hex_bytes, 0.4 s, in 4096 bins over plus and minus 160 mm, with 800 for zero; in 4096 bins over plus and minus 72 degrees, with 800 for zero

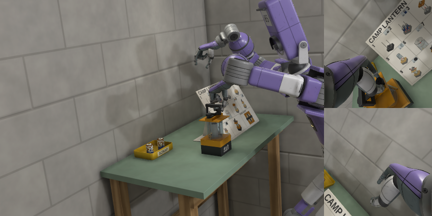R 181 262 1987, -32 94 12, -88 -34 33, 28, tips 16 17 124, 15 77 126, 6 44 74, -10 40 66. L 219 445 1742, -12 98 -14, 77 0 -64, 11, tips 17 -29 124, 16 -64 125, 7 -45 63, -10 -43 56. Base. Camera 643, -2 23 97, 99 11 0

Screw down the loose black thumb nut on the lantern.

800800800800800800B5580080080080080080080080080080080080080080080084180B990FFF800800800800800800800800800800800800800800800
